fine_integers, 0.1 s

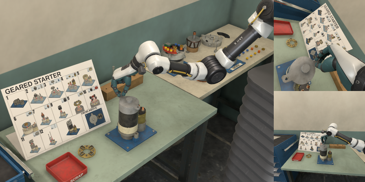R 551 -404 208, -1 0 -100, 81 -59 0, 3, tips 15 38 125, 24 56 126, 6 56 126, -10 41 61, -21 40 55. Base. Camera 1203 754 1107, -44 -70 -56, -86 50 5
55143,-40374,20795,-28020,-14176,93,281,1477,3833,12496,2398,5593,12556,616,5635,12596,-1014,4120,6053,-2131,4048,5475,0,0,0

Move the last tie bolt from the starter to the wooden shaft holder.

55144,-40540,20802,-23850,-20432,-44,0,1515,4488,12296,2319,5287,12455,584,5219,12421,-1053,4158,5935,-2088,4042,5480,-15,8,-2
